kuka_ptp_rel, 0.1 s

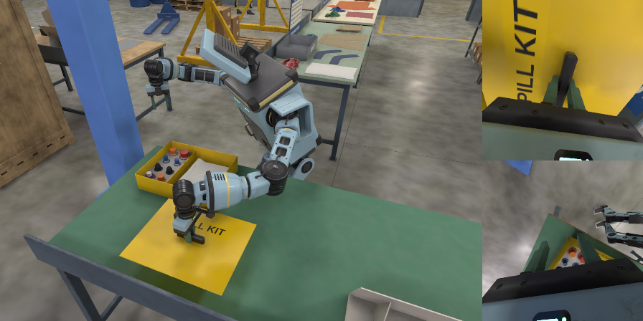R joints 109 56 -60 105 93 -115 -36, 477 -328 249, -1 0 -100, -99 10 1, 55. L joints 105 54 -74 68 -99 93 146, 586 462 107, 0 0 -100, 74 67 0, 18. Torso joints 407. Base. Camera 734 1222 996, -34 -73 -59, -90 43 -1

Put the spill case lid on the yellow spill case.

L: PTP_REL {A1 0.78, A2 0.07, A3 0.29, A4 0.62, A5 0.17, A6 1.12, A7 0.53}
L: GRIP(1.3)
